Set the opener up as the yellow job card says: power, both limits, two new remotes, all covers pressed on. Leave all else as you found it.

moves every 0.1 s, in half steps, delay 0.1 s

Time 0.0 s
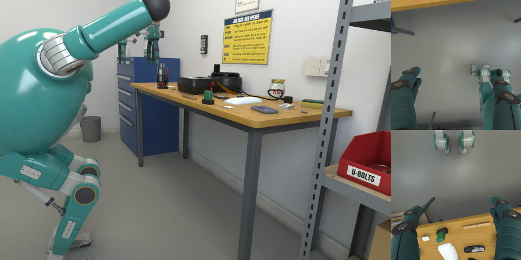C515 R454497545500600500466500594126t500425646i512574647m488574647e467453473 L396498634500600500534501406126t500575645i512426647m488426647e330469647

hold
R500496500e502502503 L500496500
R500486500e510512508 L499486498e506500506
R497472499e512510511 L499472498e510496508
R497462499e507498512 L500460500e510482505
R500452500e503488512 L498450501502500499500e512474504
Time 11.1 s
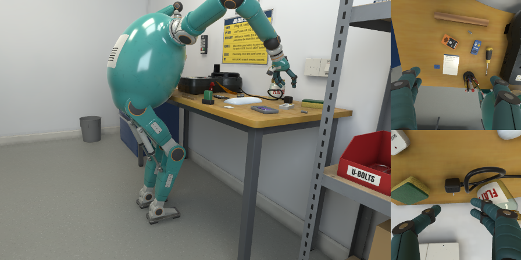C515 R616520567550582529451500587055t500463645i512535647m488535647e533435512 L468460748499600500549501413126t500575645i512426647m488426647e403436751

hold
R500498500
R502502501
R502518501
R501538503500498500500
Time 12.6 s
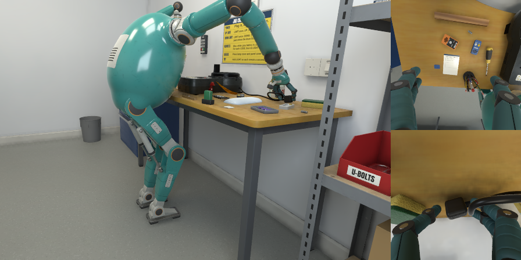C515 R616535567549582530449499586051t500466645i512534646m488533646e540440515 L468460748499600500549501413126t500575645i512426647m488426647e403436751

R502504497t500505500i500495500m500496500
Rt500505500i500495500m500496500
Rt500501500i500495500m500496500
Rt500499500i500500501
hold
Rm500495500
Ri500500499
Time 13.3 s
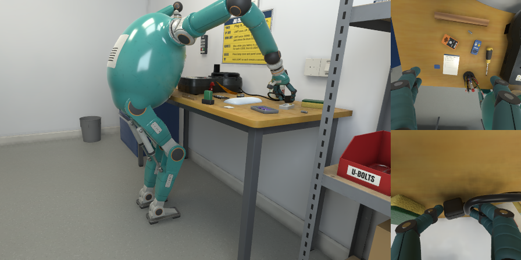C515 R616535567549582530449499586047t500467645i512531647m488532646e540440515 L468460748499600500549501413126t500575645i512426647m488426647e403436751

Rt500516496i500487497m500489498
Rt500532488i500475492m500476493
Rt500543479i500466487m500466488
Ri500466487
Rt500539480i500470488m500468488
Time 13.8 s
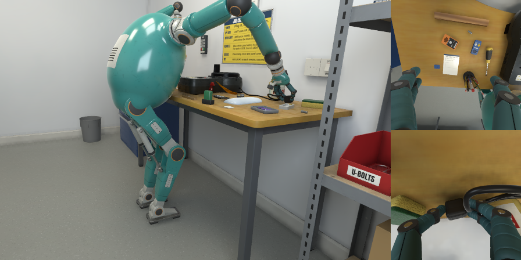C515 R616535566549582529449499586034t500474644i512524645m488527646e540440515 L468460748499600500549501413126t500575645i512426647m488426647e403436751

hold
Ri500470488
R500496500
R502476501
R500452500497500498500
R492442498489498491500
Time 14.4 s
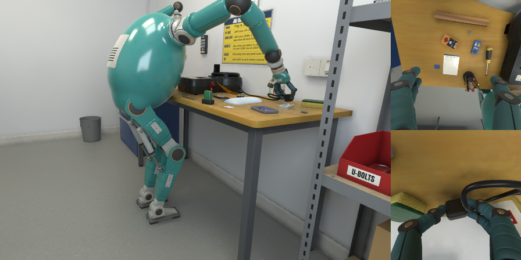C515 R616530566549582528449501586034t500475644i512524645m488527646e538438514 L468460748499600500549501413126t500575645i512426647m488426647e403436751

R485444494479498484500
R480456491470498476500
R476468489464498471500
R478474490460498469500
R485474489458498469500
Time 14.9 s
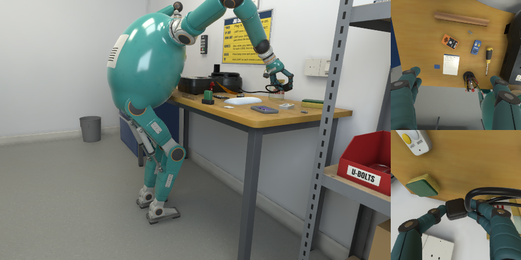C515 R611519564567574507451536580033t500475644i512524645m488528646e533434512 L468460748499600500549501413126t500575645i512426647m488426647e403436751

R493472492455500470500
R501472494455500470500
R512474495455500470500
R520474493452502471500
R525472493451506473500i500467487m500466487
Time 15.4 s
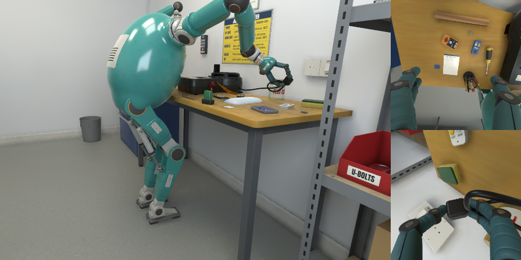C515 R612511564584551482466575556033t500477644i512526646m488529646e541440516 L468460749499600500549501413126t500575645i512426647m488426647e403436751

R529472489449508472500e552540534
R532472484449508472500
R534470480447510472500
R535474478447512472500
R536472481448512473500
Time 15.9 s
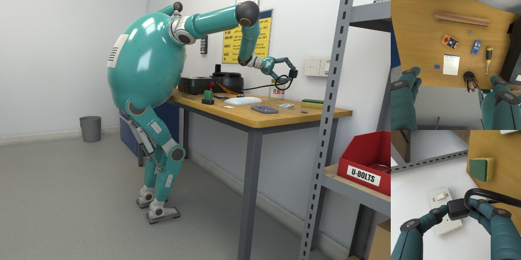C515 R618503565591518464489597520033t500478643i512527647m488531646e553451525 L468460749499600500549500413126t500575645i512426647m488426647e402435750

R534470480459512479500
R534470480471510486500
R527478481483508490500
hold
R513496480
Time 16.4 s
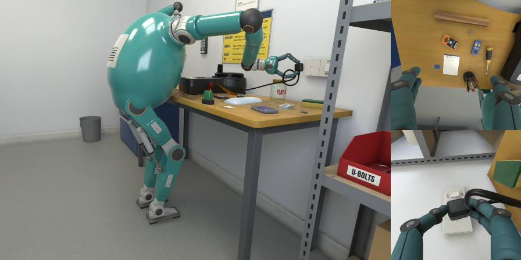C515 R622497565591503458498600503033t500478644i512527647m488531646e556454528 L468460749499600500549500413126t500575645i512426647m488426647e402435750

hold
hold
hold
hold
hold
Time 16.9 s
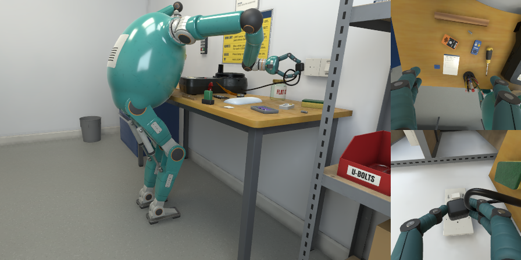C515 R623497564591502458499600503033t500478644i512527647m488530646e556454528 L468460749499600500549500413126t500575645i512426647m488426647e402435750

E498500
E482500
E453501
E418502
E390502
E376503
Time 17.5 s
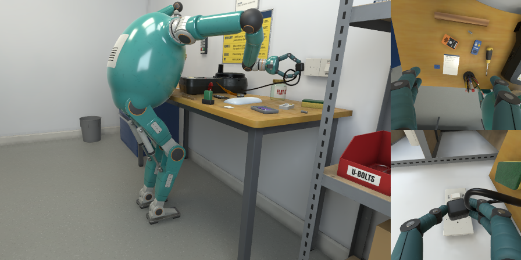C515 R623497564591502458499600502033t500478644i512527647m488530646e556454528 L468460749499600500549500413126t500575645i512426647m488426647e402435750

E380503
E402502
E437501
hold
hold
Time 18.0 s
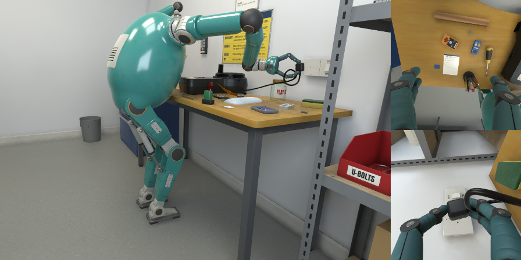C515 R623497564591502458499600502033t500478644i512527647m488530646e556454528 L468460749499600500549500413126t500575645i512426647m488426647e402435750

hold
hold
hold
hold
R521498492500506500500
R533496499505508503500
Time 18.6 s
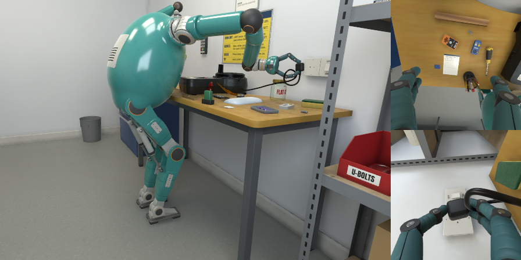C515 R624497564590503457498600504033t500478644i512527647m488530646e557454529 L468460748499600500549501413126t500575645i512426647m488426647e402435750

R540494503508510506500
R542496503510510506500
R542496501510510506500
R539496499509510504500
R528496494504508501500
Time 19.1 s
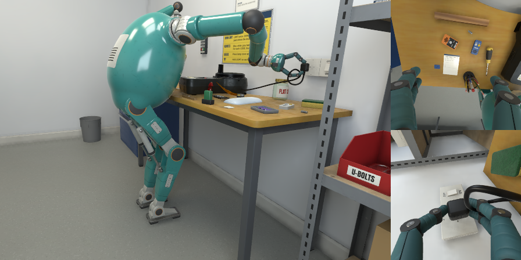C515 R632497568587515452492598516033t500478643i512527647m488531646e559454533 L468460749499600500549501413126t500575645i512426647m488426647e402435750

hold
hold
R511498487
hold
R511498489
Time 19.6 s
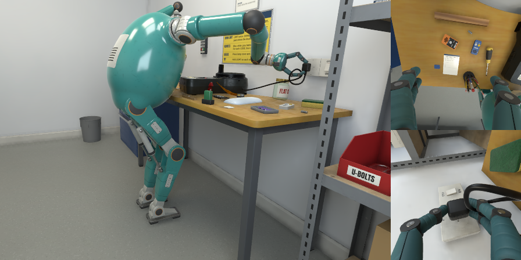C515 R633497568586516452491598518033t500478644i512527647m488531646e560454533 L468460749499600500549501413126t500575645i512426647m488426647e402435750

R518498491497500497500
R525498493496496495500e504494505
R527496492e504496505 Le500502500
R525494493
R522494490
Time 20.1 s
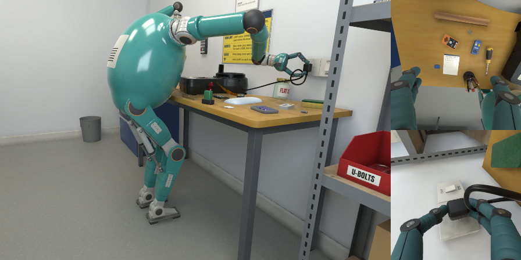C515 R635497570587516454491598517033t500478643i512527647m488531646e560454534 L468460748500600500549500413126t500575645i512426647m488426647e403435751

hold
hold
hold
hold
hold
R519500495497500497500
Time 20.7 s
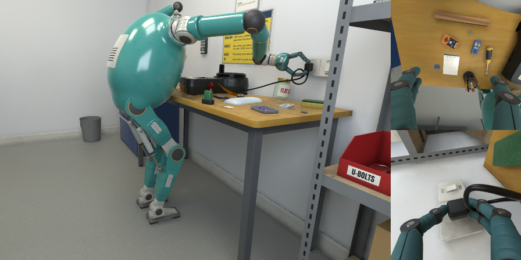C515 R636496570588515454492598517033t500478643i512527647m488530646e560454534 L468460748499600500549501413126t500575645i512426647m488426647e402435750

R526500497497498497500
R531500498497498497500
R533500499495498497500
R535500500495496497500
R538500504497496497500
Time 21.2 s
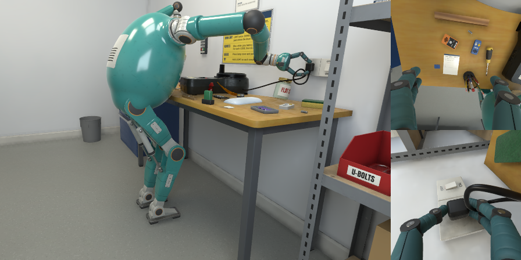C515 R638496571589515457491598517033t500478643i512527647m488530646e560454534 L467460748499600500549500413126t500575645i512426647m488426647e403435751

hold
hold
hold
R521500494
R511500489t500534481
R511500489t500521491i500478493m500476494
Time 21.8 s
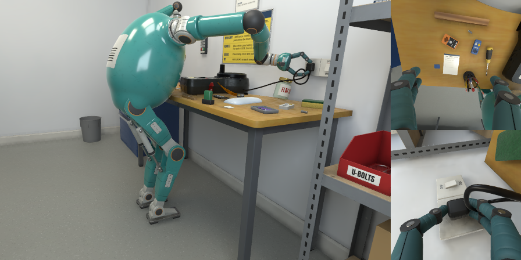C515 R639496571589516458491598517033t500478643i512527647m488531646e560454534 L467460748499600500549500413126t500575645i512426647m488426647e402435750

R512500490t500492502i500505501m500502501
R512500490t500470502i500525500m500521500
Rt500465502i500528500m500524500
Rt500471500i500527498m500523499
Rt500488499i500519497m500515498
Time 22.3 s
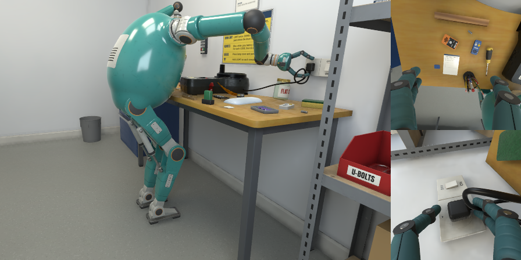C515 R640496570590514458492598517083t500450646i512550647m488552647e560454534 L468460748499600500549501413126t500575645i512426647m488426647e403435750

Rt500498499
Rt500501500i500507498m500502499
Ri500502499m500499500
Ri500499500m500496501
Ri500498500m500494501
Ri500497501m500493502
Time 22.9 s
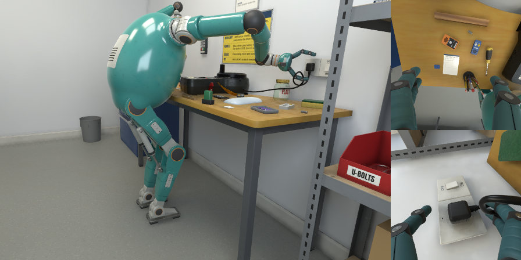C515 R640496570590514458492598516099t500445645i512561645m488560645e560454534 L468460748499600500549501413126t500575645i512426647m488426647e402435750

Ri500495501m500493502
Ri500494501m500493501
Ri500494501m500494501
Ri500495501m500495501
Rm500496501
R494498502m500496501
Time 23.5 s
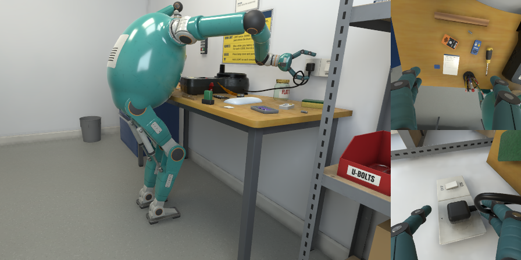C515 R640496570590514458492598516093t500445645i512555646m488554647e560454534 L468460748499600500549501413126t500575645i512426647m488426647e402435750

R481496505
R470496511
R462496513
R463496515m500499500
R463496515m500501499
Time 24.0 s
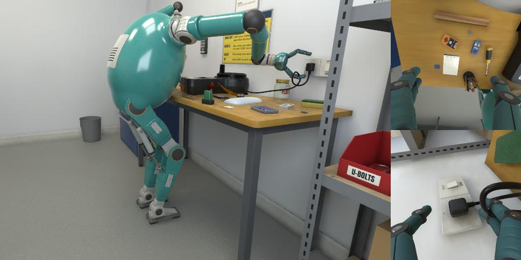C515 R634496572590514458493598516090t500445645i512553647m488551647e560454533 L468460748499600500549501413126t500575645i512426647m488426647e403435750

R470496511
R485498504m500503499
R496500501
Ri500500501m500504500
hold
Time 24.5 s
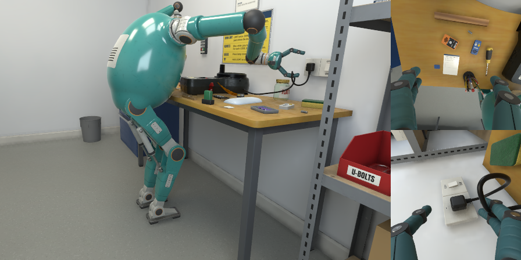C515 R628495574590513458493598516090t500445645i512554646m488551647e560454533 L468460748499600500549501413126t500575645i512426647m488426647e402435750

R496498501502500506500m500504499
R492496502506498515500i500499500
R488492503510496522500m500504499
R487492504514496527500i500498500
R484492502515496531500
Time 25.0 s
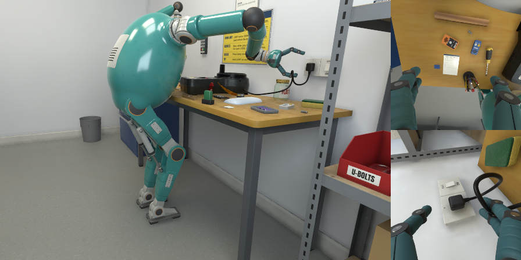C515 R627494575588526460481596521092t500445645i512555647m488553647e557449530 L468460748499600500549501413126t500575645i512426647m488426647e402435750

R484492502515496531500m500504499
R485490504515496531500i500497500
R485490504515496531500
R485488504515496531500m500505499
R486484502512496530500
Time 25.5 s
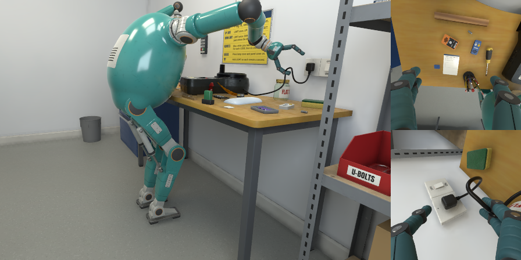C515 R622493576578555469455583533092t500445645i512555647m488553646e551442525 L468460748499600500549501413126t500575645i512426647m488426647e402435750

R485482500512496530500i500496500
R485480500515496531500
R488478501515496531500
R488478501515496531500
R488480501514496529500i500495500m500506500
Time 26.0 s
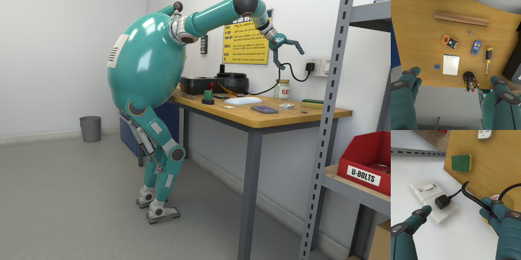C515 R619488576560578480433562541092t500445645i512555647m488553646e547438522 L468460748499600500549501413126t500575645i512426647m488426647e402435750

R487480499514496527500
R490484501510498522500
R492492500
hold
R496498501
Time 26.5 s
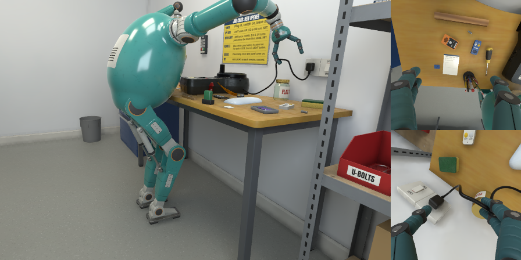C515 R617485576546588489423546544092t500445645i512554647m488553647e546437521 L468460748499600500549501413126t500575645i512426647m488426647e402435750

hold
R496496499501504504500
R493494496507512509500m500507499
R492494492509520510500
R489492491510526512500m500507498
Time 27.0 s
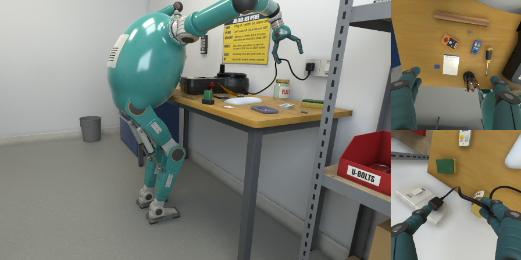C515 R616485575541590489425540552092t500445645i512554647m488553647e546437522 L468460748499600500549501413126t500575645i512426647m488426647e402435750

R489492491512526513500
R489492491512526513500
R489494491511526511500
R487494491512528513500
R489492489512528513500
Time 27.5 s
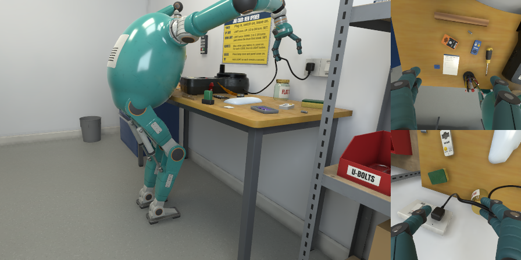C515 R614484573530595491436527571092t500445645i512554647m488553647e547437522 L468460748499600500549501413126t500575645i512426647m488426647e402435750

R489492489512526513500i500496499
R489494491511524511500
R489494491510524512500i500496499m500508499
R492494492507520510500
hold
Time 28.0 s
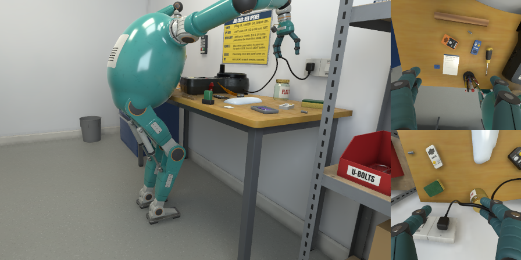C515 R611482570517598496454512588092t500445645i512553646m488554647e547437522 L468460748499600500549501413126t500575645i512426647m488426647e402435750

Ri500497500
R496498501500500500500
hold
Ri500497501
R499498496505500503500
R503496487513500509500
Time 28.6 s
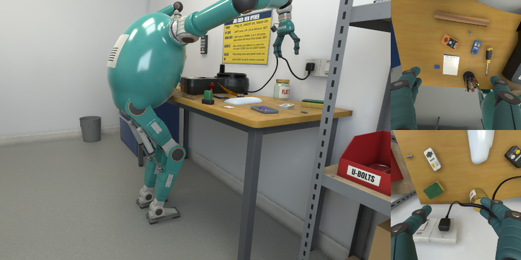C515 R611482570517598496455511589092t500445645i512554646m488554647e546436522 L468460748499600500549501413126t500575645i512426647m488426647e402435750

R505494480520500511500
R506494478522498512500i500497500
R508494477525498514500
R508494477525500514500
R508494475525500514500
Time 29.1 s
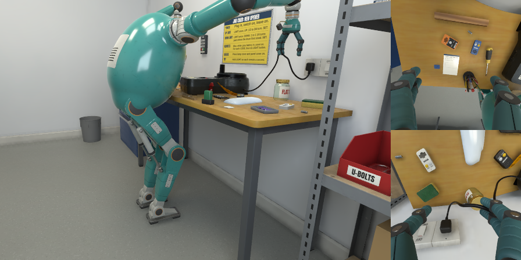C515 R613481566507599513455492589092t500445645i512554647m488554647e545436520 L468460748499600500549501413126t500575645i512426647m488426647e402435750

R506494476522500512500
R506494478522498512500
R506496478523498514500i500499500
R505496482520500511500i500501500m500506498
R503500489i500502500m500497500
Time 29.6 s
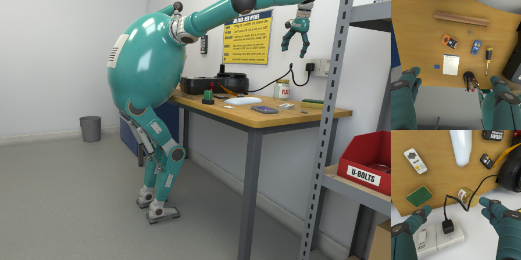C515 R615479560494593536457465584093t500445645i512551647m488560646e546438521 L468460748499600500549501413126t500575645i512426647m488426647e402435750

Ri500503500m500494501
hold
hold
hold
Rm500499500
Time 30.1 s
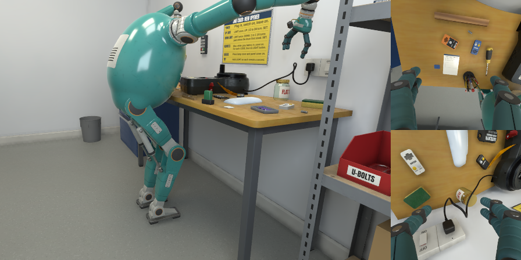C515 R615480559494592538458463583092t500445645i512554647m488555647e547438521 L468460748499600500549501413126t500575645i512426647m488426647e402435750

R500502500
hold
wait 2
R517506481503506495500t500507500i500493500m500492500
R537514461503514489500t500512500i500489500m500488500
R555520443506522484500i500489500m500488500
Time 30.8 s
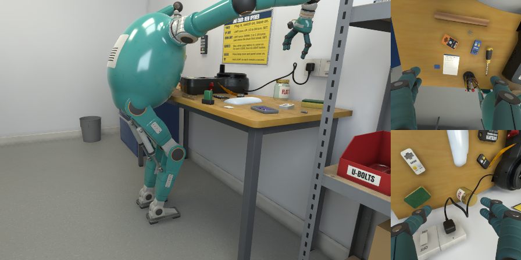C515 R618481556497592539460463584086t500448645i512551647m488551647e546438521 L468460748499600500549501413126t500575645i512426647m488426647e402435750

R568524431509528479500t500507500i500488500m500488500e499502498
R573526428511528478500t500504500i500495500m500495500e505506505
R575530433512528478500t500504500i500495500m500495500
R570550462514530475500t500506500i500496500m500497500
R563566495516530477500t500504500i500495500m500496500
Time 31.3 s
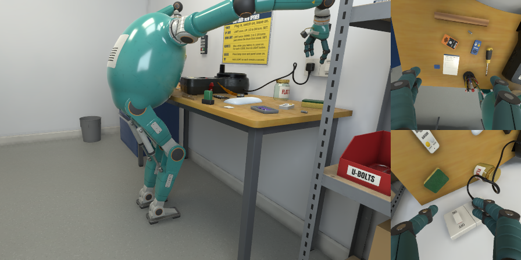C515 R637488539525586545475461588063t500458646i512539647m488538647e548442522 L468460748499600500549501413126t500575645i512426647m488426647e402435750

R546564514512522484500t500517497i500486498m500486498
R530552525506512490500t500505500i500496500m500496500
R514530521503504495500t500499500i500502500m500502500
R504510507
hold
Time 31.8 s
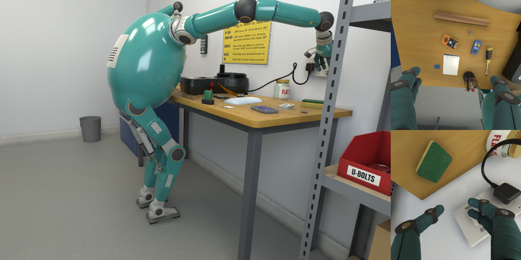C515 R647501543540579547482456588047t500468645i512532646m488532646e549445522 L468460748499600500549501413126t500575645i512426647m488426647e402435750

hold
hold
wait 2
R500498500
hold
hold
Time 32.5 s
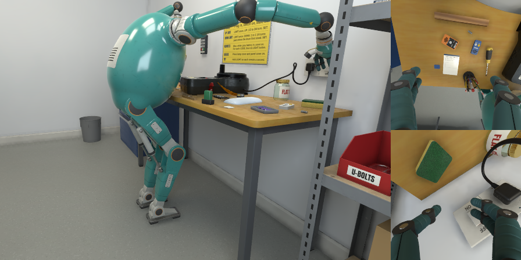C515 R647501543540579547482456588055t500463645i512536647m488536646e549445522 L468460748499600500549501413126t500575645i512426647m488426647e402435750

hold
R505504505
R510510507
R513510509
R513506509
R515502508
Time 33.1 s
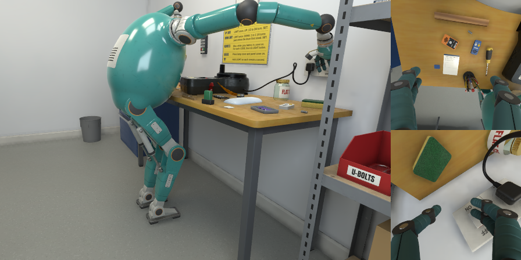C515 R649503544539579547482456588055t500463645i512536647m488536646e551447523 L468460748499600500549501413126t500575645i512426647m488426647e402435750

R515500508
R514500506m500501501
hold
hold
Rm500503501
